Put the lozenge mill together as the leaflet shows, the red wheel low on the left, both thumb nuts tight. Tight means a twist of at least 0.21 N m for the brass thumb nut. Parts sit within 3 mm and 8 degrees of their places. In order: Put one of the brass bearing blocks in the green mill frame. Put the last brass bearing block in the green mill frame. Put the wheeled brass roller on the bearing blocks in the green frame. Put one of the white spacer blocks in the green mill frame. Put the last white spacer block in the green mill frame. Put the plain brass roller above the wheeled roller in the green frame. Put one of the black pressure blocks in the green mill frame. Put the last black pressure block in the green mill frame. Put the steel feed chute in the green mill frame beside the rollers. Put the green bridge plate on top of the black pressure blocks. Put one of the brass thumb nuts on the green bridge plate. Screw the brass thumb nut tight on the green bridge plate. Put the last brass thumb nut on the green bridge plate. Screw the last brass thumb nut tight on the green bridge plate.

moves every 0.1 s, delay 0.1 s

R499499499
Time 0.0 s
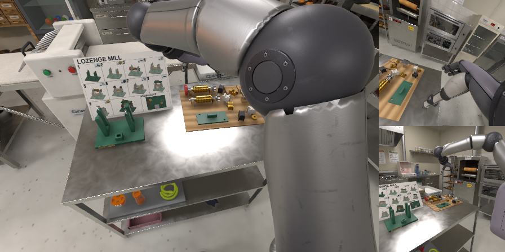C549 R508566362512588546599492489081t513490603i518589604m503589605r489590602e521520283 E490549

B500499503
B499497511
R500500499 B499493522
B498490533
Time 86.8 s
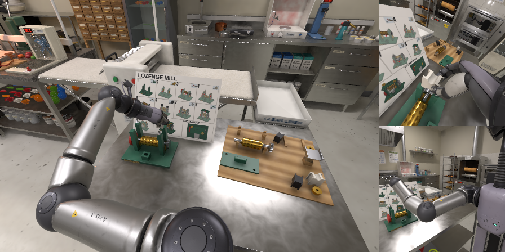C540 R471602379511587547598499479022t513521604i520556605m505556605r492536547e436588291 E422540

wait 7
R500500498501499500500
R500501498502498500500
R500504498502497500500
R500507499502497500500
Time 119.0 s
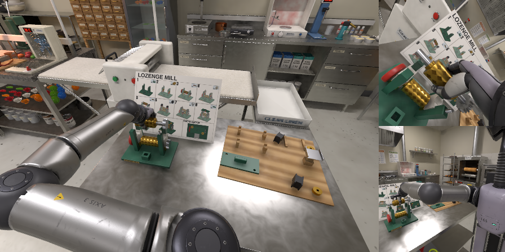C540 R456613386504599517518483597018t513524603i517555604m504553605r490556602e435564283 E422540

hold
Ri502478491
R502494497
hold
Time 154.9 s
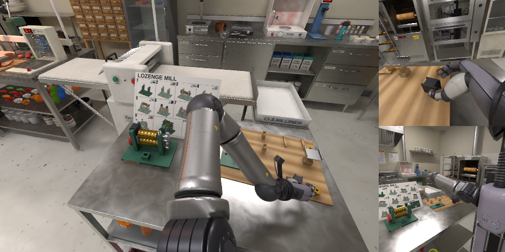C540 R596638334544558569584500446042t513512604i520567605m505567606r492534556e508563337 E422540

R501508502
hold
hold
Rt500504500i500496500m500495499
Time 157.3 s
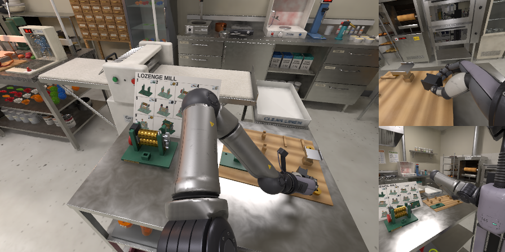C540 R597631336544558569584500446022t513522604i520556605m505556605r492535547e505558336 E422540

R477482516503496495500i498485496
R464477523503495494500t503525491i499486496
R453476527503495494500t502522492i499488496m500489496
R446477529503495494500t502519494i499490497m500491497
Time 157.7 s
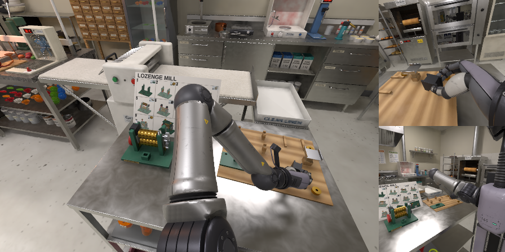C540 R591626340544554572586498449021t513522604i520556605m505556605r492536547e499554334 E422540

R442479530503495495500t501516496i499492498m499493498
R440481529502495495500t501514496i499493498m499494498
R440481529502495496500t501512497
R439482527501495497500t501511497i499494498m500495498
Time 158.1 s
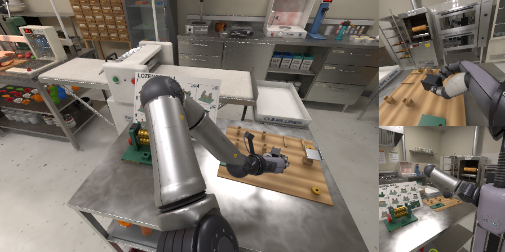C540 R573618351543549576588494453022t513521604i520556605m505556605r492536547e482547328 E422540

R438483526501495497500
R438484524501496498500t502515496i499493498m500493498
R437485523500496498500t502520494i499490497m500491497
R435486523500496499500t503523493i499489497m500490496e451512452
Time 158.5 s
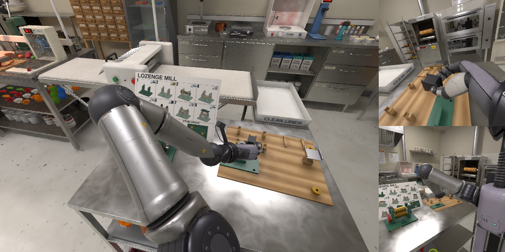C540 R553612360541546579590491458022t513521604i519556605m505556605r492536547e461548316 E422540

R434487522500495500500
R435487520500495501500t502522493m499490496
R436486518499496501500t502520494
R436486517498497501500t502518494i499490497m499492497
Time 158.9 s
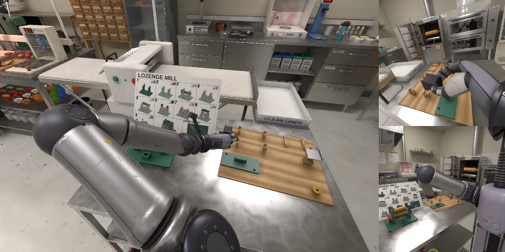C540 R531608368538546581592490463022t513522604i520556605m506556605r492536547e450546302 E422540

R435486515498497502500t502516495i499491497
R434487514498496502500t501515496i499492498m500493498
R434488512498495503500t501515496i499493498e507485488
R433489511497495504500e505489491
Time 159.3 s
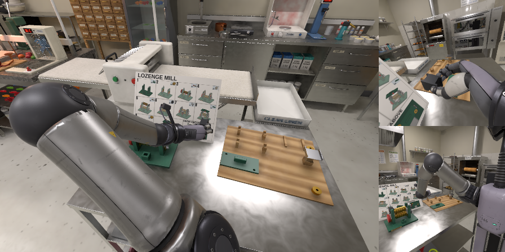C540 R509604374534548581594491466022t513521604i520556605m505556605r492536547e455535296 E422540

R433490510497495505500e504492493
R433492508496494506500t502514496
R436497505496494507500
R443504501496493508500t502515496
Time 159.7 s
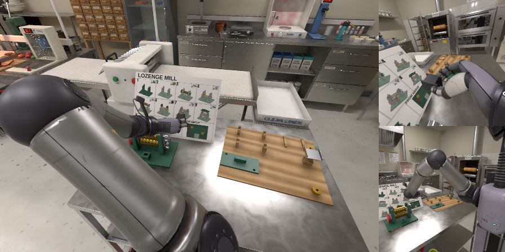C540 R487601378527552581596494472022t513521604i520556605m505556605r492536547e456531294 E422540

R457512499496495507500t501517496i499492498m499492497
R475518498t501518495i499491498
R490518498
R498512499500499501500t502517495m500492497
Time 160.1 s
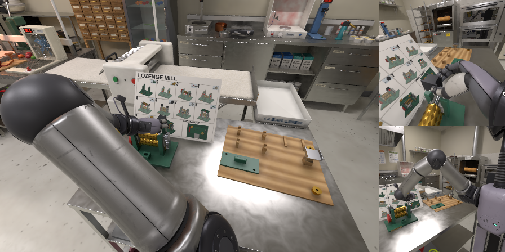C540 R470604378518557580598501478022t513521604i520556605m505556605r492536547e456532295 E422540

Rt502516496i499492498
Rt501514496m500493497
Ri499493498m500494498
Rt501513497
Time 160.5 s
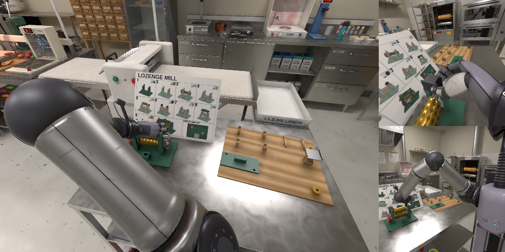C540 R470607378517558580598501479022t513521604i520556606m505556605r492536547e455534295 E422540

hold
R500499498
hold
R501499497
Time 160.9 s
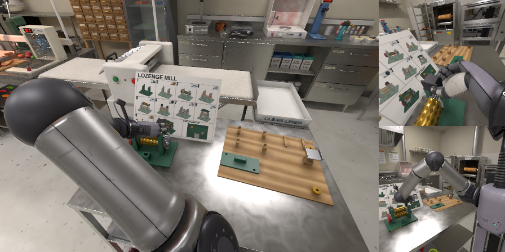C540 R470607378517558580598501479022t513521605i520556606m505556605r492536547e455533295 E422540

hold
hold
hold
R500499499
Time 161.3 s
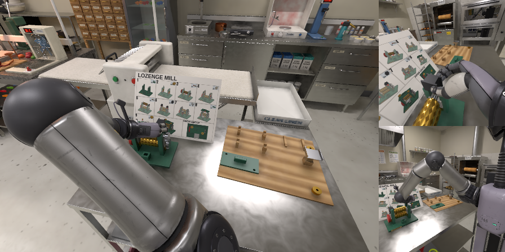C540 R470607378517558580598501479022t513521605i520556606m505556605r492536547e455533295 E422540

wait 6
R501500499500499499500
R502502499501498499500
R502506499
R502509499501499499500
R501512499
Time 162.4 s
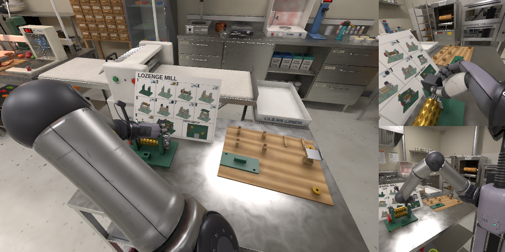C540 R470608378516557580598501480022t513521605i520556606m505556605r492536547e454534295 E422540

R501513499500500499500e491512502
R500516499500500498500e490514503
R500517499e490515504
R500517499
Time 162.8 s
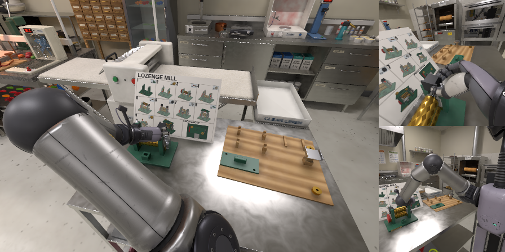C540 R471613378517557581598499480022t513521605i520556606m505556605r492536547e452538296 E422540

R501514499t501510498i499495499m500496499
R501508499t500504500i500498500m500498500
Rt500499500i500501500m500501500
Rt500498500i500502500m500502500
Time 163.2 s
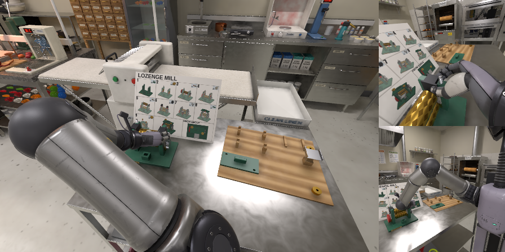C540 R471618378517557581598498480023t513520605i520556606m506556606r492536547e450541297 E422540

Rt500497500i500503500m500504500
Rt500496500i500504500m500504500
Rt500496500i500506500m500506500r500499504
Rr500498505
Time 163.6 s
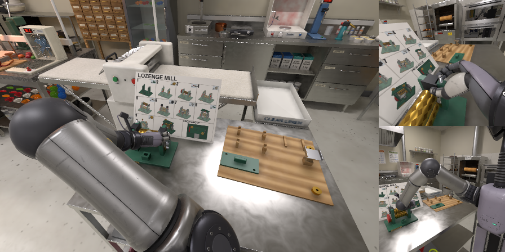C540 R471618378517557581598498480030t513517605i520559606m506560606r492536547e450542297 E422540

Rr500498506
Rr500499504
Rr500500503
Rr500500502
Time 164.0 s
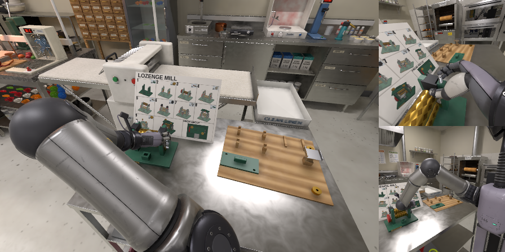C540 R471618378517557581598498480037t513515605i520564606m506564606r492534554e450542297 E422540

hold
hold
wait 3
R500499500
hold
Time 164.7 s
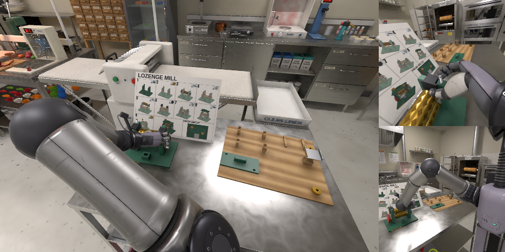C540 R471618378517557581598498480037t513514605i520564606m506564606r492534555e450542297 E422540

hold
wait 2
R500498498
R499491491
R499483483500500501500t500497500i500503500m499503500
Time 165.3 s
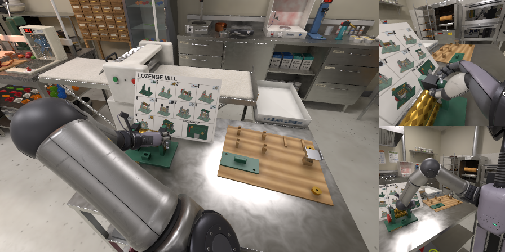C540 R471618378517557581598498480037t513514605i520564606m506564606r492534555e450542297 E422540

R505475477501501504500t500488500i500512500m500511500
R516473477503503507500t500481500i500519500m500519500
R536477484505505511500t500483500m500516500
R554484492506506512500i500509499e517478489
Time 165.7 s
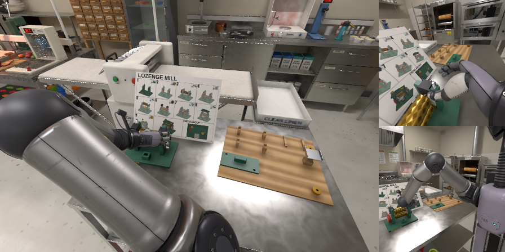C540 R472612372516556581598502480059t513504605i520576606m505575606r492534555e453534292 E422540

R566490497505505511500e513485494
R570493498504504508500
R571495498503503506500
R572496498
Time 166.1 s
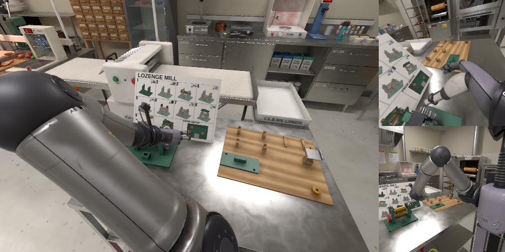C540 R491607371513553584596516475078t513494605i520585605m505584606r492534555e457528289 E422540

R572498498502502502500
R572499498e464550517
R566500496499502500500e453578521
R559499495e460589526
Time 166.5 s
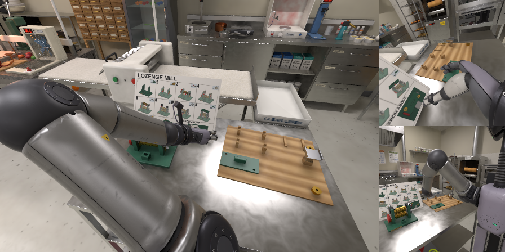C540 R515607371513551585594520474078t513494605i520585605m505584606r492534555e452535293 E422540

R555498496e480582534
R559498497499499499500e502569545
R565497497498499498500e519555552
R570498497497499498500e534549557
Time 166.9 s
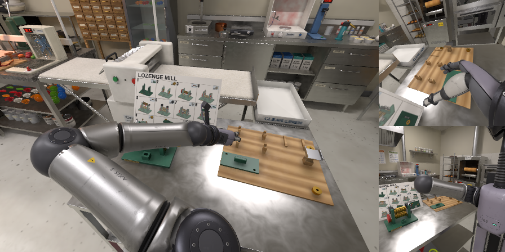C540 R535607369514554583594519472078t513494605i520585605m505584606r492534555e444562303 E422540

R571498495496499498500e545537556
R572499494495499498500e553528553
R572500493493499498500
R572501492492499498500
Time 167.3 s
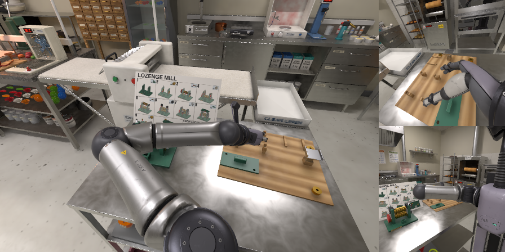C540 R558607368514557581595516472078t513494605i520585605m505584606r492534555e457575322 E422540

R571502491491499498500
R571502490490499498500
R570503490488499498500
R570504489486499499500
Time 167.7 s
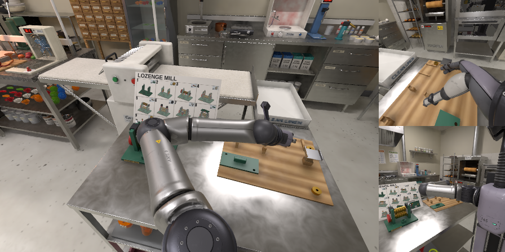C540 R582609366514565574595511472078t513494605i520585605m505584606r492534555e478578335 E422540

R569505489483499499500
R566506488480499500500
R561507489478500501500
R552510489478501502500
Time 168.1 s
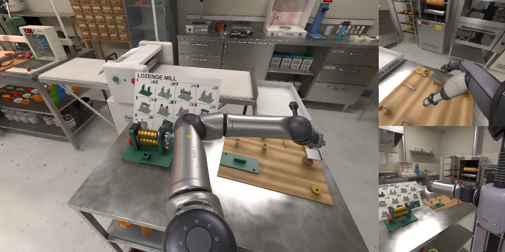C540 R606611362514578561596505472078t513494605i520585605m505584606r492534555e502579339 E422540

R541514491481501501500
R525519493488501501500
R512520496494501500500
R503515498
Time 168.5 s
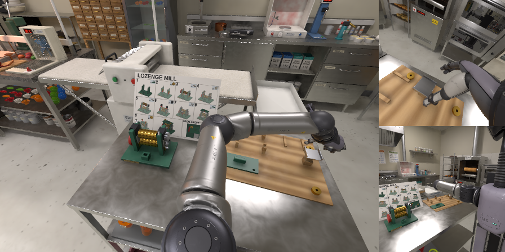C540 R621616358512590542596501470078t513494605i520585605m505584606r492534555e518578337 E422540

hold
hold
Rt500503500i500497500
Rt500513502i499494501m500494500r500500499
